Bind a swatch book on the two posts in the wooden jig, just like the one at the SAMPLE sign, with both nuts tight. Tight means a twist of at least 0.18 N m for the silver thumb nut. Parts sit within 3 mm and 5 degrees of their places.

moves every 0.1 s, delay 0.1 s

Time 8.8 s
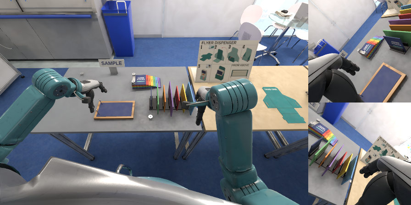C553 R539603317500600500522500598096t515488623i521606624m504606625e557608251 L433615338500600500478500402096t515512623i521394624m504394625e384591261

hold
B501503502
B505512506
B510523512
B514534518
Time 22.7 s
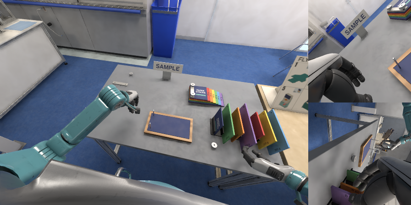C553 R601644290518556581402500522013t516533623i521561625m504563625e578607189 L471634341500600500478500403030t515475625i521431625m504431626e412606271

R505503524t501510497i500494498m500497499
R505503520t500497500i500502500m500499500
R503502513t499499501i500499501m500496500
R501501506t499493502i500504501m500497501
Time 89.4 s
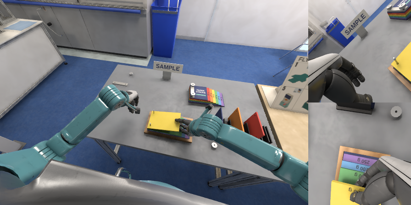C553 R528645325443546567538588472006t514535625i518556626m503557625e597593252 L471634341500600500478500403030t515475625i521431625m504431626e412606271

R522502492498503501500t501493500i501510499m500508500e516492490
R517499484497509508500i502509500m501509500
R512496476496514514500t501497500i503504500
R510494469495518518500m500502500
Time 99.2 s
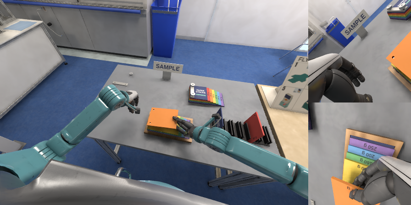C553 R521640325429506570507600498000t517538624i523553625m505554625e603592245 L471634341500600500478500403030t515475625i521431625m504431626e412606271

hold
Rt504528487i497483492m500493496
R500500500499500499500t503521491i497487494m500494497
R500501501494500493500t501507498i500495498m500498499
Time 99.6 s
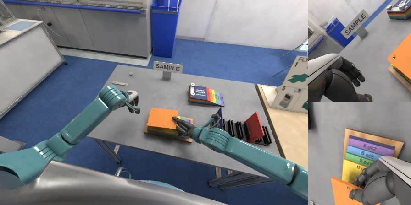C553 R521640325429506570507600498000t517538624i521553625m505554625e602592245 L471634341500600500478500403030t515475625i521431625m504431626e412606271

R499502501488501487500t500499500i504500500m500501501e496489524
R499504501482501482500t500498500i502500500m500502500
R500504502480501480500t500498500i501501500m500502500
R507504500484501484500t500498500i501502500m500503500
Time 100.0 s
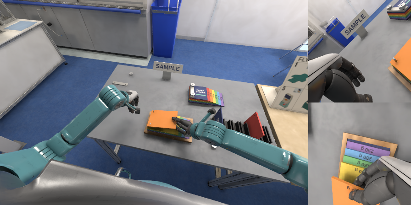C553 R521642326433528568523596483004t517536625i522555625m505555625e600588254 L471634341500600500478500403030t515475625i521431625m504431626e412606271

R514504498490501491500
R520504494495502497500t499494500i501509500m500508500
R521502490498504502500i499508500
R516499481497510509500t499496500m499508500
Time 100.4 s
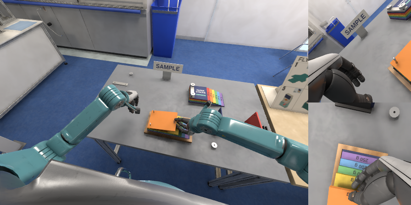C553 R527645325440549563537587467009t517534625i523558625m505559625e599585259 L471634341500600500478500403030t515475625i521431625m504431626e412606271

R511496474496516514500t499498500i498502500m499503501
R511495468494520517500
R515494469494521519500m500499500
R524496476494522520500
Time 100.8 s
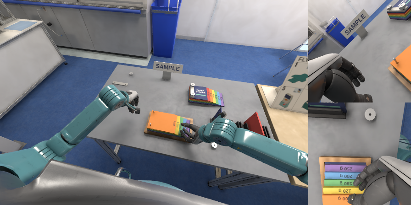C553 R533643315446543572513589456020t516529625i521564625m504565626e607586247 L471634341500600500478500403030t515475625i521431625m504431626e412606271

R534499483494522520500
R541501488494522520500
R544502490494522520500e522476469
R545502491493522520500
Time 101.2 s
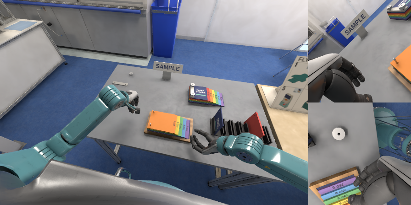C553 R547642307460536584472583451020t516529625i521564625m504565625e617581230 L471634341500600500478500403030t515475625i521431625m504431626e412606271

R544501492493521520500
R542501492494520518500
R539501493495520517500
R538501493495520517500e503493475
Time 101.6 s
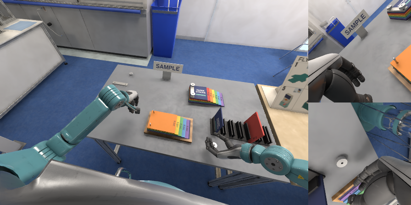C553 R566642303478536591436565459020t516529625i521564625m504565625e624571220 L471634341500600500478500403030t515475625i521431625m504431626e412606271

R540501493494520517500e498502469
R541501492494520518500
R543500493494522519500
R544500493494523520500
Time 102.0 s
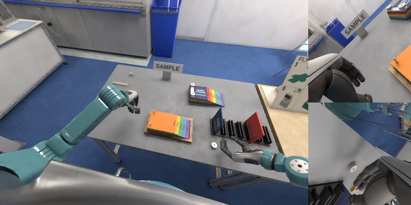C553 R583643300495540591413543476020t516529625i521564625m504565625e624569209 L471634341500600500478500403030t515475625i521431625m504431626e412606271

R545500493494523520500
R543499494495521519500
R538499495495519517500
R530500496496516513500
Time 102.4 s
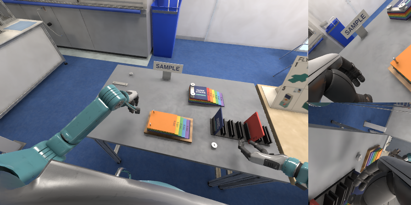C553 R603643297511549586401515504020t516529625i521564625m504565625e623569200 L471634341500600500478500403030t515475625i521431625m504431626e412606271

R521500497497511509500
R512500498499507505500
R505500499
R501500500500501501500
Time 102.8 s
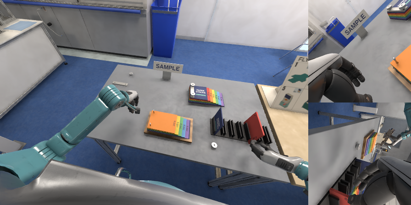C553 R613643295518555581402501521020t516529625i521564625m504565625e622569198 L470634341500600500478500403030t515475625i521431625m504431626e412606271

hold
hold
R501502506t500502499
R502503512t500507498i500497499m500499499
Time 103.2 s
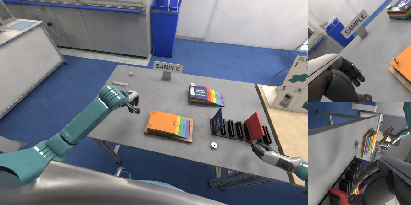C553 R613643295518556581403500522020t516529625i521564625m504565625e622570198 L471634341500600500478500403030t515475625i521431625m504431626e412606271

R503503517t499502500i500498500m500498500
R504504519t500504499i500497499m500499500
R504504517t501509497i500494498m500497499
R503503513t500500501i500499500m500499500
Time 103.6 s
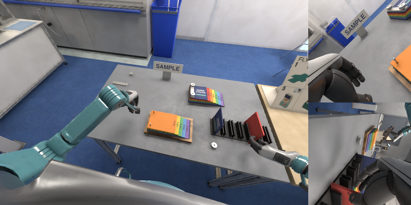C553 R615645302518556581402500522014t515533624i521562625m504563625e622573203 L471634341500600500478500403030t515475625i521431625m504431626e412606271

R501501507t499500501i500499501m500496500
Rt499493502i500500502m500497501
Ri500497501m500496501
Ri500495500m500496500
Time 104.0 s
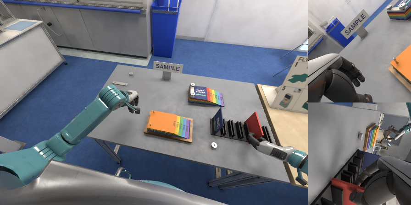C553 R615646305518556581402500522010t515534624i521560625m504560625e621575206 L471634341500600500478500403030t515475625i521431625m504431626e412606271

Ri500494500m500495500
Ri500494500m500495500
Ri500495500m500495500
Rt500503500i500498499m500499500
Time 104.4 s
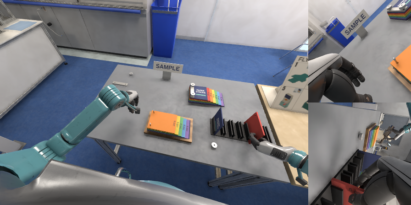C553 R615646305518556581402500522008t515531624i521554626m504555625e621575206 L471634341500600500478500403030t515475625i521431625m504431626e412606271

R501500500t501512497i499493497m500498498
Rt502521493i499487494m500495497
Rt503527489i498482491m500492496
R500498500t503524490i498481491
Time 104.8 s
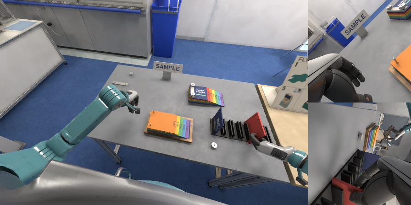C553 R615646305518556581402500522001t515535624i521552625m504552624e621575206 L471634341500600500478500403030t515475625i521431625m504431626e412606271

R500491500
R501480500
R501465500t503524490
R500453499500499499500
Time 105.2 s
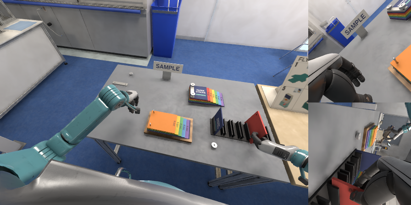C553 R615641305518556581402500522000t515536624i521551625m504552624e623572205 L470634341500600500478500403030t515475625i521431625m504431626e412606271

R493448501502497496500
R483452503504493492500
R471471506507487486500
R463491507510483481500
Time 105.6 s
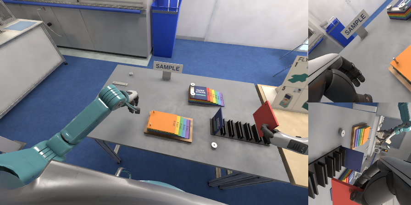C553 R612621306518553583402505518000t515536624i520551625m504552625e628553204 L470634341500600500478500403030t515475625i521431625m504431626e412606271

R461501508512481480500
R460503508512481479500
R460503509512481479500
R460503509511481479500
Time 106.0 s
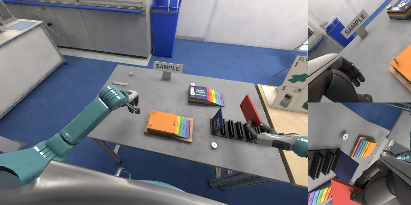C553 R596619309507535593406533495000t515536624i520551625m504552625e628556206 L470634341500600500478500403030t515475625i521431625m504431626e412606271

R461503508510482479500
R462502508510482480500
R461503508511482480500
R460504509511482480500
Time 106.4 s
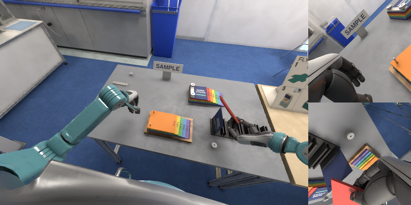C553 R579619313490520597423561479000t515536624i520551625m504552625e628561214 L471634341500600500478500403030t515475625i521431625m504431626e412606271

R459503510511482479500
R457503511511482478500
R455504512511481478500
R454503512511481479500t503524490m501492495e482526529
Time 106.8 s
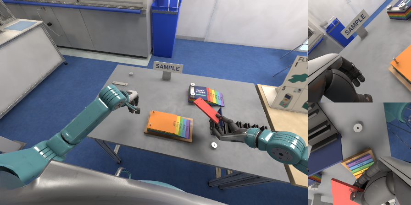C553 R560621317469511594452584474000t515536624i520551625m504552625e623572222 L471634341500600500478500403030t515475625i521431625m504431626e412606271

R453504512511481479500e480524532
R452504512512481479500e476523534
R452504512511482479500e474520535
R453503512511483479500e472516536
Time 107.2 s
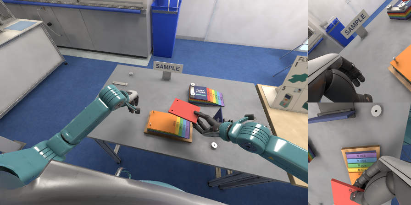C553 R539622322446510584488597481000t514536624i520551625m504552624e615583235 L470634341500600500478500403030t515475625i521431625m504431626e412606271

R459508510509485483500
R466514508506489488500
R476517505503494493500
R485518503
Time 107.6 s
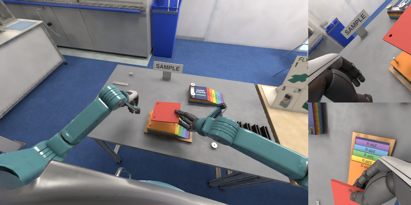C553 R521626326432515572515599494000t514536624i520551625m504552624e603589248 L471634341500600500478500403030t515475625i521431625m504431626e412606271

R493513501
R498506500
hold
hold
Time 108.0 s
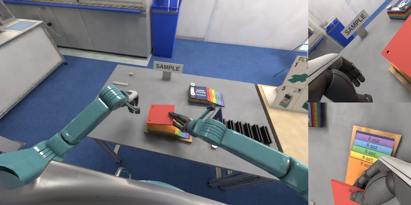C553 R517631327431516571518598496000t514536624i520551625m504552624e599592250 L471634341500600500478500403030t515475625i521431625m504431626e412606271

R500505500499501500500
R501511500499502501500
R501513499499502501500
R501512499499502500500
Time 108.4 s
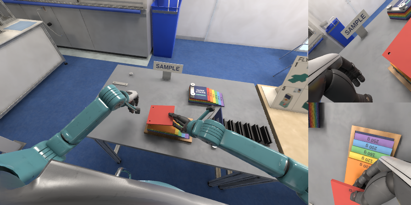C553 R517634327432516572518598494000t514536624i520551625m504552624e598593249 L471634341500600500478500403030t515475625i521431625m504431626e412606271

R500509500
R500506500499501500500
R500506500
R500506500
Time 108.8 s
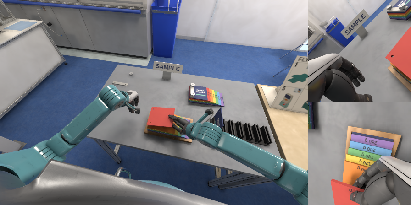C553 R517638327434517573517598493000t514536624i520551625m504552624e597595248 L471634341500600500478500403030t515475625i521431625m504431626e412606271

R500504500
hold
hold
R500501501495500495500t503518493i499486494m501494497
